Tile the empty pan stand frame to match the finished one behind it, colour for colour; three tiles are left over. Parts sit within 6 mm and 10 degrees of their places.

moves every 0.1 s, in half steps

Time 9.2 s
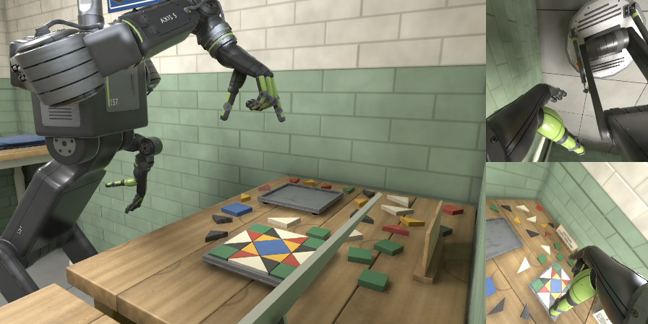C512 R505514423500600500598500479072t515488623i516604624m505546585r489541584l478543589e438494371 L390595542412547498455414477096t515512623i521394624m504394625r487393622l472396602e352533561

Rr501495473l502486464
Rl500500482
Rr500501497l500501495
Rr500500498l500501497 B504502503
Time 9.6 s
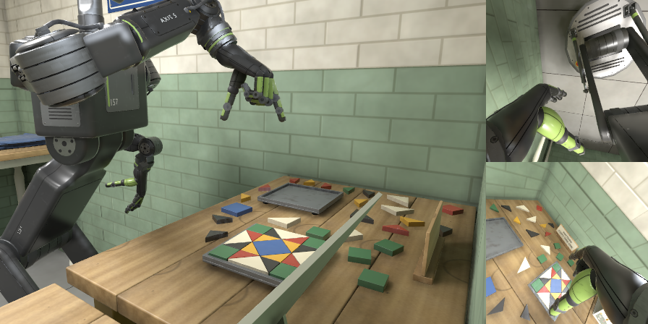C512 R505514423500600500598500479072t515488623i516605624m506543575r490540567l478538561e438494371 L390595542412547498455414477096t515512623i521394624m504394625r487393622l472396602e352533561

Rr500500499 B515507511
Rl501500499 L505500503500500502500 B529513522
B540518530
L513500503 B544520533
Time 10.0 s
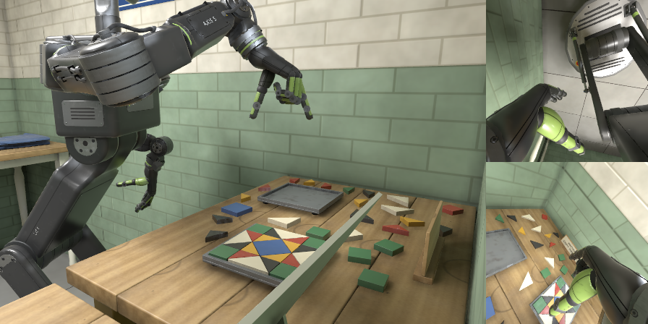C512 R525514435500600501599500486072t515488623i516605624m506543575r490540566l479539560e458494377 L401596545412546491457414473096t515512623i521394624m504394625r487393622l472396602e361534561

B541519530
B531515523
B516508513
hold
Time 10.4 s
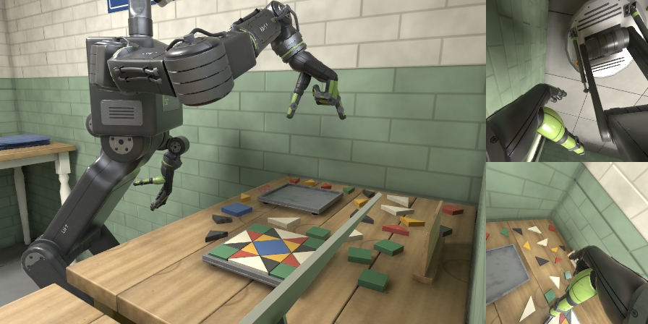C512 R542515446499600500600501492072t515488623i516606624m506543575r490540566l479539560e481494385 L412596549412546486459413471096t515512623i521394624m504394625r487393622l472396602e370533562

hold
hold
hold
R511504504
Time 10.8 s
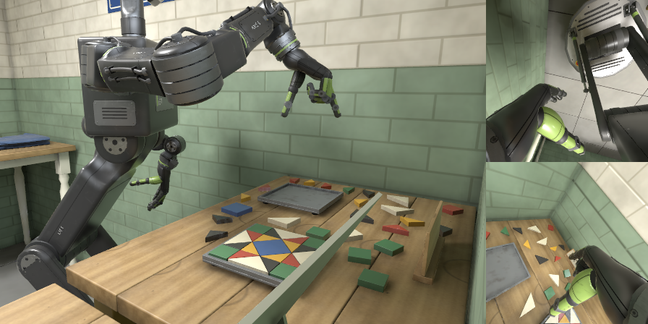C512 R539514445500600500600500492072t515488623i516605624m506543575r490540566l479539560e480494385 L410595548413547486459414471096t515512623i521394624m504394625r487393622l472396602e370533561

hold
hold
hold
hold
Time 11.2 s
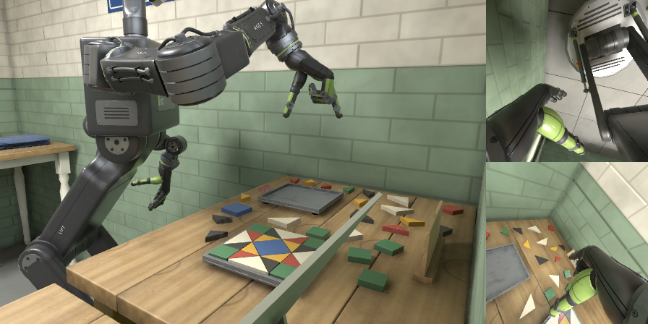C512 R539514445500600500600500492072t515488623i516605624m506543575r490540566l479539560e480494385 L410596549412546486459414471096t515512623i521394624m504394625r487393622l472396602e370533562

R500500498t500501500i500499500
R505510487500502500500t500512501i500489501
R508526472500506500500t500512501i500488501
R514550442500514500500t500513499i500485495
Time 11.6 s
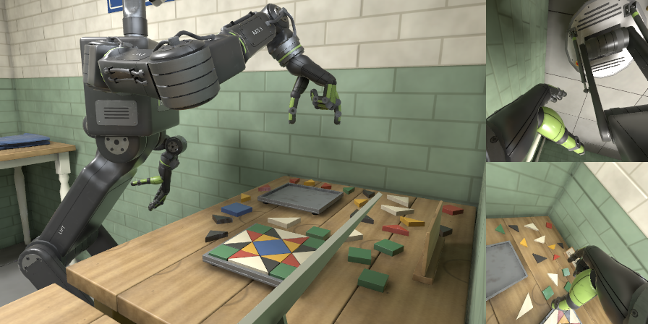C512 R541518440500600500599500488055t515499624i516594625m506543575r490540566l479539560e478495383 L410596549412546486459414471096t515512623i521394624m504394625r487393622l472396602e370533562

R519570416500518500500t500511494i500486488
R521580401500520500500t500513486i500486483
R523584399500522500500t500511484i500493489
R523584399500522498500t500504491i500497494
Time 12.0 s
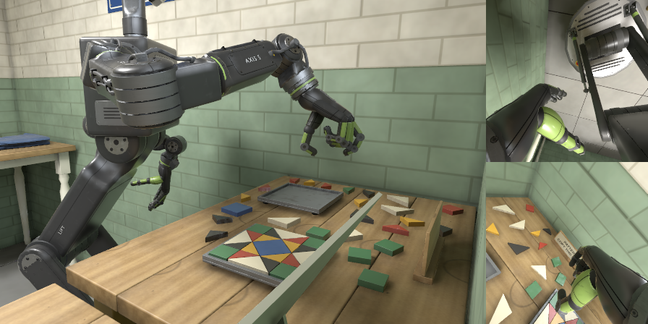C512 R544534421499600501597501474033t516513612i516578609m506543575r490540566l479539560e466502375 L410595548413546486459414471096t515512623i521394624m504394625r487393622l472396602e370533562

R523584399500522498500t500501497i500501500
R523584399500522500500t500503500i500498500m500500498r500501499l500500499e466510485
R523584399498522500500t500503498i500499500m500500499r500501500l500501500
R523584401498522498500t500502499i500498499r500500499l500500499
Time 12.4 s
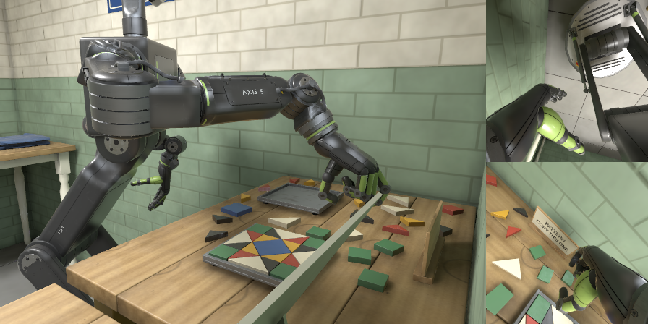C512 R550556395499600500590501457029t515517608i516577608m506543574r490541566l479539559e459505372 L410595548413546486459414471096t515512623i521394624m504394625r487393622l472396602e370533562

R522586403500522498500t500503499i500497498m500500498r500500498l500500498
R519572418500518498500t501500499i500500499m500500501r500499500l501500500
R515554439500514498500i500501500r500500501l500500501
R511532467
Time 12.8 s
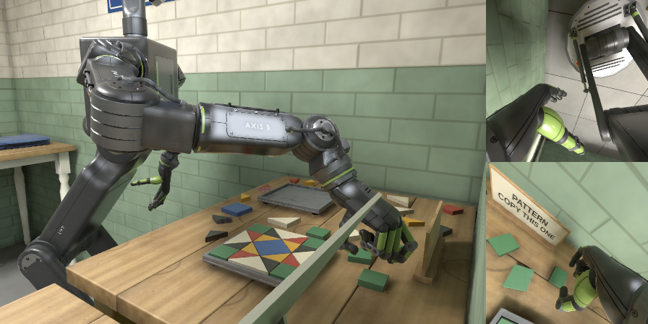C512 R553571378500600501584501446028t516517607i516576607m506543574r490540566l479539559e458510373 L410595548413546486459414471096t515512623i521394624m504394625r487393622l472396602e370533562

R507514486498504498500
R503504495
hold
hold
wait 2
